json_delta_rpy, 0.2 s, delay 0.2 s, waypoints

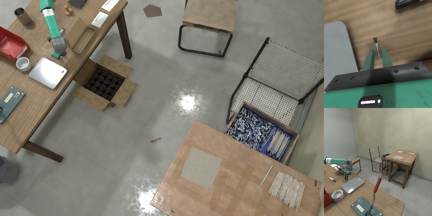R 549 56 213, 1 -37 -93, -100 -2 0, 22. Base. Camera 1058 1168 1867, -29 -16 -94, -49 87 0

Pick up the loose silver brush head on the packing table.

{"arm": {"position": {"x": 1.5, "y": -2.4, "z": 3.5}, "rotation": {"roll": -0.3, "pitch": 0.0, "yaw": 0.3}, "grip": 0.00}}
